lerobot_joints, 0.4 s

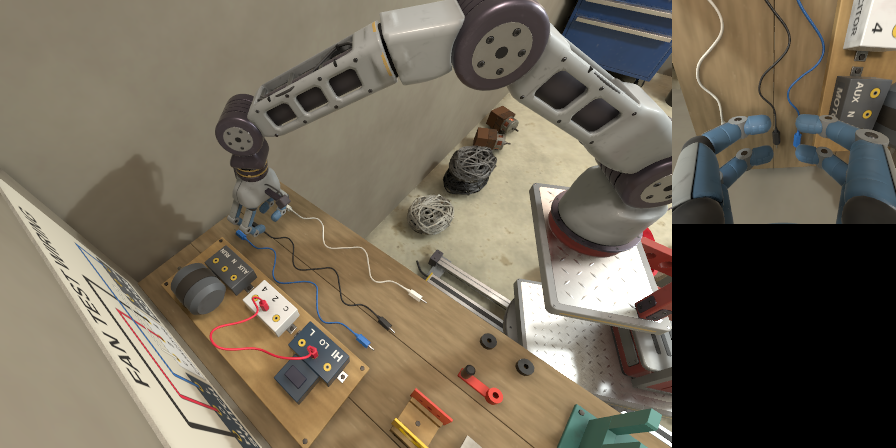R joints -13 51 64 3 59 -54, 1004 174 81, 9 6 -99, 41 91 9, 23, tips 19 -20 130, 18 20 130, -18 20 131, -18 -20 130. Torso joints 395. Base. Camera 711 554 655, 18 -57 -80, -97 -24 -5
{"j1.pos": -12.9, "j2.pos": 51.4, "j3.pos": 64.4, "j4.pos": 2.7, "j5.pos": 58.6, "j6.pos": -54.2, "grip.pos": 18, "thumb_x.pos": 18.8, "thumb_y.pos": -19.7, "thumb_z.pos": 130.2, "index_x.pos": 18.4, "index_y.pos": 19.5, "index_z.pos": 130.4, "middle_x.pos": -18.4, "middle_y.pos": 19.8, "middle_z.pos": 130.6, "ring_x.pos": -18.4, "ring_y.pos": -19.7, "ring_z.pos": 130.3, "t1.pos": 394.8, "forward.pos": 0.0, "left.pos": 0.0, "turn_left.pos": 0.0}

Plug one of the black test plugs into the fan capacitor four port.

{"j1.pos": -11.3, "j2.pos": 63.0, "j3.pos": 46.2, "j4.pos": 1.1, "j5.pos": 72.9, "j6.pos": -67.9, "grip.pos": 18, "thumb_x.pos": 18.8, "thumb_y.pos": -19.7, "thumb_z.pos": 130.2, "index_x.pos": 18.4, "index_y.pos": 19.4, "index_z.pos": 130.4, "middle_x.pos": -18.4, "middle_y.pos": 20.2, "middle_z.pos": 130.2, "ring_x.pos": -18.4, "ring_y.pos": -19.8, "ring_z.pos": 130.2, "t1.pos": 394.8, "forward.pos": 0.0, "left.pos": 0.0, "turn_left.pos": 0.0}
